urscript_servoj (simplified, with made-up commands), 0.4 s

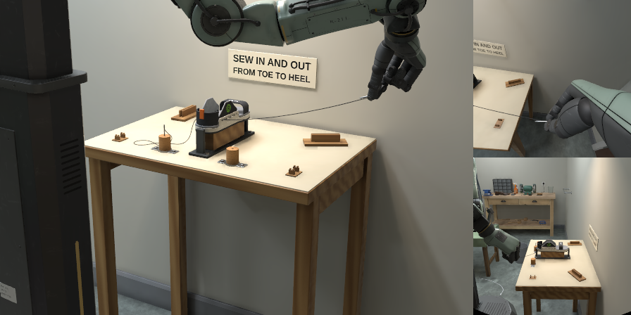R joints 64 33 72 36 -98 -35, 452 -450 1045, -3 40 -91, 97 -21 -13, 0, tips 19 46 149, 23 64 151, 8 53 82, -13 49 72. Torso joints 817. Base. Camera -889 -977 1380, 79 52 -33, 55 -83 1
servoj([1.1257, 0.5723, 1.2639, 0.6365, -1.7176, -0.6161])
rq_move(255)
set_thumb([0.019, 0.046, 0.149])
set_index([0.023, 0.064, 0.151])
set_middle([0.008, 0.053, 0.082])
set_ring([-0.013, 0.049, 0.072])
set_torso([0.817])
set_base([0.000, 0.000, 0.0000])

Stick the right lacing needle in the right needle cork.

servoj([1.1136, 0.5074, 1.3540, 0.6652, -1.7019, -0.6743])
set_thumb([0.020, 0.052, 0.148])
set_index([0.023, 0.059, 0.149])
